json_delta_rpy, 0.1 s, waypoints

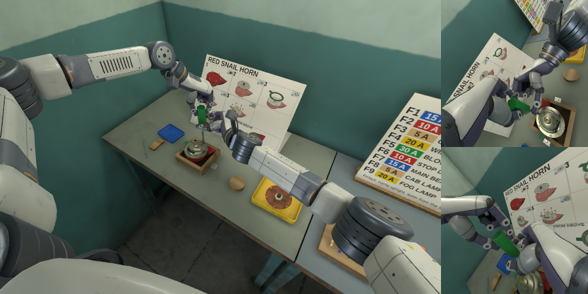R 604 315 164, -3 95 -31, 100 3 0, 23, tips 15 20 124, 15 73 125, 6 43 74, -10 41 66, -22 39 59. L 608 317 206, 0 1 -100, -66 75 1, 13, tips 15 -26 124, 15 -61 126, 7 -45 63, -10 -42 56, -22 -42 51. Base. Head 24 48. Camera 122 33 646, 61 27 -74, 41 -91 0

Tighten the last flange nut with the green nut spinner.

{"right": {"position": {"x": 0.3, "y": -0.3, "z": 0.0}, "thumb": {"thumb_x": 0.1, "thumb_y": -0.1, "thumb_z": 0.0}, "index": {"index_x": -0.1, "index_y": 0.4, "index_z": 0.0}, "middle": {"middle_x": 0.0, "middle_y": 0.1, "middle_z": 0.2}, "ring": {"ring_x": 0.0, "ring_y": 0.0, "ring_z": 0.1}, "little": {"little_x": 0.1, "little_y": 0.0, "little_z": 0.1}}, "left": {"position": {"x": -0.2, "y": -1.5, "z": 0.1}, "rotation": {"roll": -0.3, "pitch": -0.3, "yaw": -9.3}, "grip": 0.00, "thumb": {"thumb_x": 0.9, "thumb_y": -14.5, "thumb_z": -3.9}, "index": {"index_x": 2.0, "index_y": 14.1, "index_z": -5.2}, "middle": {"middle_x": 0.0, "middle_y": 0.0, "middle_z": 0.7}, "ring": {"ring_x": 0.7, "ring_y": 0.5, "ring_z": 0.3}, "little": {"little_x": 0.4, "little_y": 0.0, "little_z": -0.2}}, "head": {"pan": -0.1, "tilt": 0.0}}
